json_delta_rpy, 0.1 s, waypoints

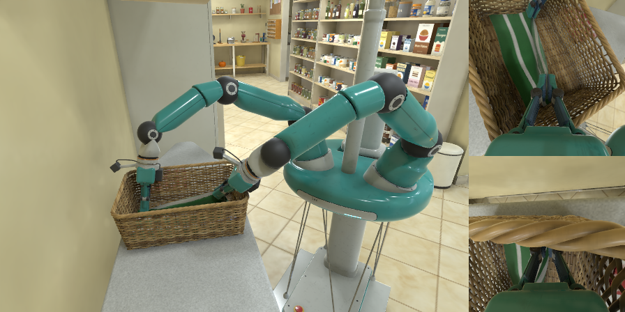R 637 -460 913, 31 4 -95, -69 -68 -25, 3. L 529 -244 985, 7 -72 -69, -93 -30 22, 2. Camera 1051 191 1426, -73 -53 -43, -58 82 -3

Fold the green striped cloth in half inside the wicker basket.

{"right": {"position": {"x": -7.3, "y": -8.2, "z": -0.2}, "rotation": {"roll": -5.0, "pitch": 4.8, "yaw": -0.2}, "grip": 0.06}, "left": {"position": {"x": 2.9, "y": -3.4, "z": 1.3}, "rotation": {"roll": -0.1, "pitch": -1.4, "yaw": -1.7}, "grip": 0.00}}
